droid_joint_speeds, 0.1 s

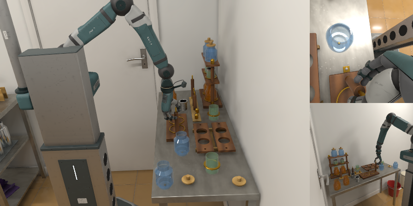R joints 86 47 111 22 141, 104 -473 158, 41 -44 -80, -54 59 -60, 29, tips 15 25 124, 24 65 125, 6 72 125. Torso joints 781. Base. Camera -1188 -505 847, 90 9 -43, 6 -99 -9

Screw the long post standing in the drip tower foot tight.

[0.15, 0.07, -0.18, 0.09, -2.23, 0.68, 0.000, 0.000, 0.000, 0.000, 0.000, 0.000, 0.000, -0.022, 0.000, 0.001, 0.000, 0.000, 0.00]
